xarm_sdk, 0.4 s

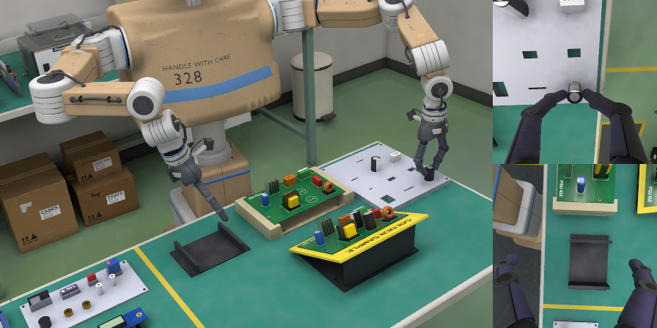R 393 -138 113, -8 33 -94, 98 19 -1, 126, tips 0 -91 135, 0 90 136. L 441 459 47, 0 0 -100, -19 98 0, 22, tips 0 19 146, 0 -20 147. Base. Camera 1539 -429 898, -81 28 -51, 38 92 -8
right.set_servo_cartesian([393.0, -137.5, 112.8, -179.1, -19.6, 100.4])
right.set_gripper_position(850)
right.move_thumb(0.0, -91.1, 135.3)
right.move_index(0.0, 90.3, 136.0)
left.set_servo_cartesian([441.4, 459.0, 46.8, 179.9, 0.0, -169.0])
left.set_gripper_position(151)
left.move_thumb(0.0, 19.4, 146.3)
left.move_index(0.0, -19.7, 146.9)
base.move(0.0, 0.0, 0.0)

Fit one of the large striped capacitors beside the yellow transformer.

right.set_servo_cartesian([393.0, -137.5, 112.5, -179.1, -19.5, 100.4])
right.move_thumb(0.0, -91.1, 134.7)
right.move_index(0.0, 91.0, 135.5)
left.set_servo_cartesian([441.0, 458.7, 58.0, 179.9, 0.0, -169.0])
left.set_gripper_position(31)
left.move_thumb(0.0, 2.6, 138.7)
left.move_index(0.0, 4.9, 135.8)
base.move(0.1, -0.1, 0.0)
